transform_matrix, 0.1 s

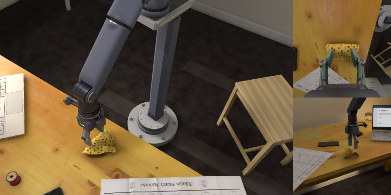R 607 178 67, 0 0 -100, -99 -15 0, 53. Camera 855 572 827, -50 -38 -77, -66 75 6
matrix: 0.154 -0.988 -0.001 0.607 -0.988 -0.154 0.001 0.178 -0.001 0.001 -1.000 0.067; gripper: 0.053

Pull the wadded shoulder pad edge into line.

matrix: 0.112 -0.994 -0.002 0.606 -0.994 -0.112 0.001 0.174 -0.001 0.002 -1.000 0.051
